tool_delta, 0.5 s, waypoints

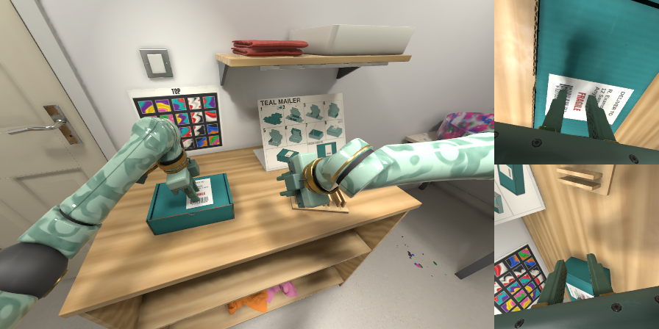R 98 308 326, -33 73 59, 19 67 -72, 30. L -157 362 350, 17 98 13, -26 -9 96, 28. Base. Head -15 36. Camera 446, 0 59 81, 100 0 0

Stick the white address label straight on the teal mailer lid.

R500500501500500500500 L525497455503504495512 B500500500
